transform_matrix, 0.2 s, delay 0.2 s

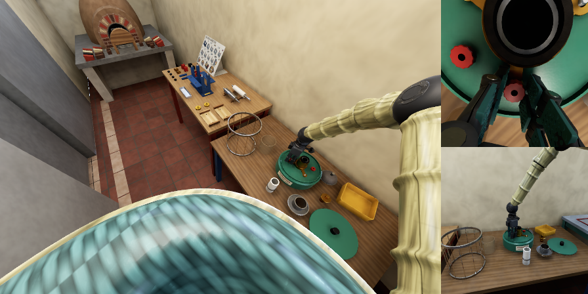R 793 51 818, 0 0 -100, -100 -8 0, 26. Base. Camera 106 50 1621, 46 40 -80, 66 -75 0
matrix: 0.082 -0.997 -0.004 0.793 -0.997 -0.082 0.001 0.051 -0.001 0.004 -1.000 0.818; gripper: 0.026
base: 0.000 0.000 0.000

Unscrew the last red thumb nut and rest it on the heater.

matrix: 0.831 -0.557 -0.002 0.792 -0.557 -0.831 -0.002 0.050 0.000 0.003 -1.000 0.818; gripper: 0.015
